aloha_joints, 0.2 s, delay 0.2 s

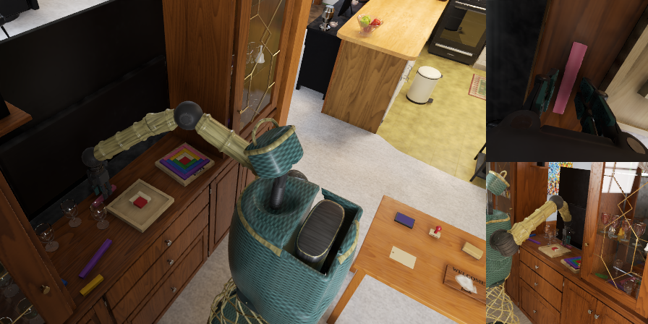R joints 121 -9 29 68 -25 -57 123, 866 124 941, 0 -1 -100, -100 -8 0, 42. Torso joints 626. Base. Camera -208 801 2307, 32 -64 -70, -85 -52 8
[2.109, -0.164, 0.514, 1.195, -0.436, -0.997, 2.149, 0.37, 0.626, 0.000, 0.000, 0.000]

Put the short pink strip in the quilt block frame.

[2.097, -0.169, 0.505, 1.198, -0.436, -0.980, 2.150, 0.37, 0.627, 0.000, 0.000, 0.000]
